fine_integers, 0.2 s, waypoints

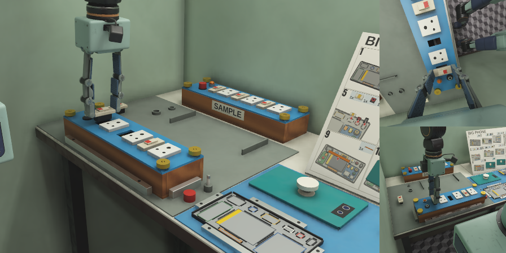R 372 122 897, -4 4 -100, -100 -1 4, 51. Base. Camera -69 -619 1200, 64 67 -38, 73 -68 2
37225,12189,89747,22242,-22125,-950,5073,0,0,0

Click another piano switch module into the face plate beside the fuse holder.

37324,12177,89347,22242,-22126,-949,4375,30,-25,1
